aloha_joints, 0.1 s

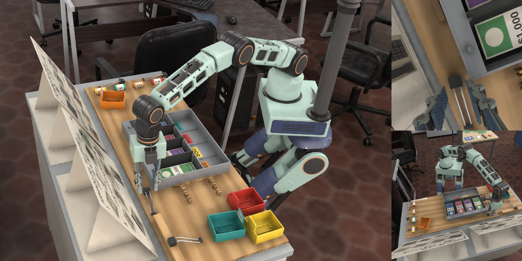R joints -45 60 -2 47 2 73 117, 510 470 58, 0 -1 -100, -96 -29 0, 34. Torso joints 290. Base. Camera 453 1570 1103, -6 -80 -60, -100 2 7
[-0.791, 1.055, -0.036, 0.827, 0.028, 1.266, 2.041, 0.25, 0.290, 0.000, 0.000, 0.000]

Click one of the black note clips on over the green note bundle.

[-0.791, 1.067, -0.037, 0.844, 0.029, 1.235, 2.039, 0.25, 0.290, 0.000, 0.000, 0.000]
